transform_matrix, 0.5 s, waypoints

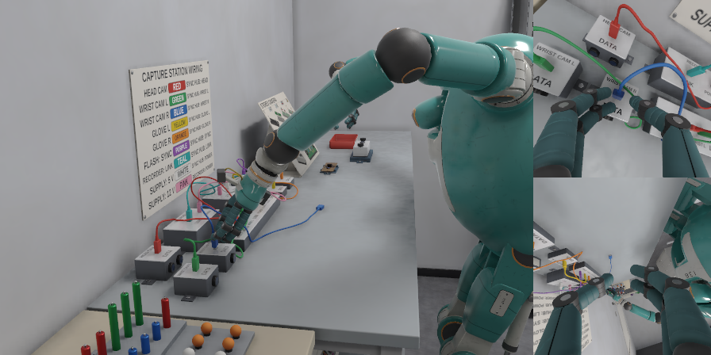R 415 -308 1005, -12 74 -67, -97 7 25, 23, tips 0 -21 145, 12 19 147, -12 19 147. L 601 417 881, 60 -1 -80, 30 -92 24, 21, tips 0 19 145, 12 -23 147, -12 -16 146. Base. Camera 229 1506 1275, 23 -94 -24, -97 -23 -3
right matrix: -0.225 -0.967 -0.119 0.415 -0.674 0.066 0.736 -0.308 -0.704 0.245 -0.667 1.005; gripper: 0.023; thumb: 0.000 -0.021 0.145; index: 0.012 0.019 0.147; middle: -0.012 0.019 0.147
left matrix: 0.740 0.300 0.603 0.601 0.383 -0.924 -0.011 0.417 0.553 0.239 -0.798 0.881; gripper: 0.021; thumb: 0.000 0.019 0.145; index: 0.012 -0.023 0.147; middle: -0.012 -0.016 0.146
base: 0.000 0.000 0.000

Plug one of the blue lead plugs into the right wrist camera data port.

right matrix: -0.225 -0.967 -0.119 0.415 -0.674 0.067 0.736 -0.308 -0.703 0.246 -0.667 1.005; thumb: 0.000 -0.020 0.145; middle: -0.012 0.020 0.147
left matrix: 0.820 0.436 0.370 0.607 0.472 -0.881 -0.007 0.418 0.324 0.180 -0.929 0.890; index: 0.012 -0.019 0.147; middle: -0.012 -0.018 0.146
